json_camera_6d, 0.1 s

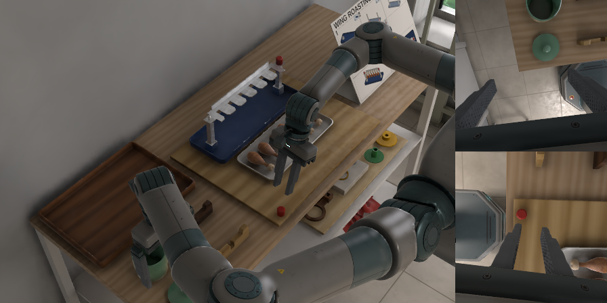R 157 97 1740, -13 80 59, -68 -50 53, 35. L -133 249 1395, 3 69 72, 66 -56 51, 128. Base. Camera 1415, -3 -69 -72
{"right": {"position": [0.157, 0.097, 1.740], "rotation": [-0.719, 0.329, -0.612, -0.682, -0.504, 0.530], "gripper": 0.035}, "left": {"position": [-0.133, 0.249, 1.395], "rotation": [-0.754, -0.456, 0.473, 0.656, -0.558, 0.508], "gripper": 0.128}, "base": [0.000, 0.000, 0.000]}

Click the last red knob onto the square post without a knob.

{"right": {"position": [0.155, 0.137, 1.733], "rotation": [-0.641, 0.362, -0.677, -0.756, -0.451, 0.474], "gripper": 0.035}, "left": {"position": [-0.133, 0.249, 1.395], "rotation": [-0.754, -0.456, 0.472, 0.656, -0.558, 0.508], "gripper": 0.128}, "base": [0.000, 0.000, 0.000]}
